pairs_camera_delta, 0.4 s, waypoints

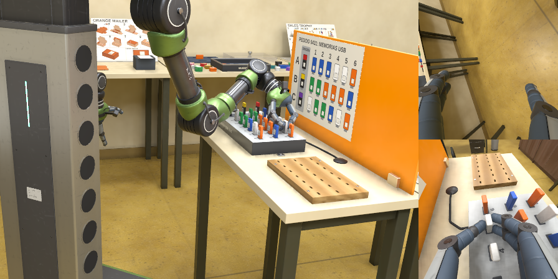R 256 -49 1567, 9 85 -52, -97 -4 -23, 6, tips 0 -11 145, 12 12 146, -12 12 146. L -399 -53 1892, 24 46 86, -29 87 -39, 126, tips 0 75 145, 12 -74 147, -12 -74 147. Base. Camera 1263, 5 -95 -31

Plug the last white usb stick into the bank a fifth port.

R: position x=+2 y=-29 z=-10 grip=+6 thumb thumb_x=+0 thumb_y=-3 thumb_z=-1 index index_x=+0 index_y=+4 index_z=+0 middle middle_x=+0 middle_y=+4 middle_z=+0 | L: position x=+1 y=+0 z=+0 rotation rx=-0.5 ry=-0.2 rz=+0.5 | base forward=+0 left=+0 turn_left=+0.0
